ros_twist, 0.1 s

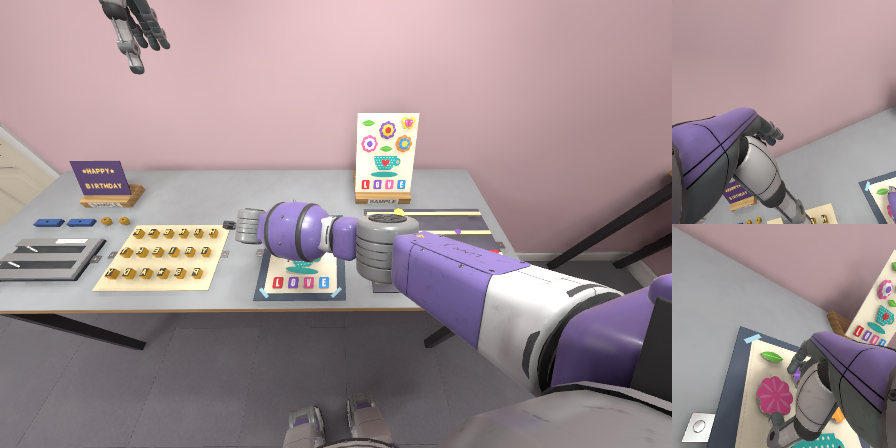R 509 58 20, 0 0 -100, 84 -54 0, 36, tips 15 12 113, 15 82 114, 6 44 73, -10 40 65. L 552 182 492, 0 0 -100, -100 0 0, 96, tips 15 12 123, 21 -106 124, 4 -106 125, -13 -107 122. Base. Head -11 52. Camera 87 -15 595, 61 -12 -78, -20 -98 0

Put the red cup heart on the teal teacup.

right_twist: {linear: {x: -0.012, y: -0.064, z: 0.067}, angular: {x: 0.00, y: 0.00, z: 0.09}}
right_gripper: {position: 0.028}
right_thumb: {thumb_x: -0.008, thumb_y: -0.014, thumb_z: 0.040}
right_index: {index_x: -0.011, index_y: 0.042, index_z: 0.051}
right_middle: {middle_x: 0.000, middle_y: 0.000, middle_z: 0.000}
right_ring: {ring_x: 0.000, ring_y: 0.000, ring_z: 0.000}
left_twist: {linear: {x: 0.000, y: 0.000, z: 0.000}, angular: {x: 0.00, y: 0.00, z: 0.00}}
left_gripper: {position: 0.096}
left_thumb: {thumb_x: 0.000, thumb_y: 0.000, thumb_z: 0.000}
left_index: {index_x: 0.000, index_y: 0.000, index_z: 0.000}
left_middle: {middle_x: 0.000, middle_y: 0.000, middle_z: 0.000}
left_ring: {ring_x: 0.000, ring_y: 0.000, ring_z: 0.000}
cmd_vel: {linear: {x: 0.000, y: 0.000}, angular: {z: 0.00}}
head: {pan: 0.00, tilt: 0.00}
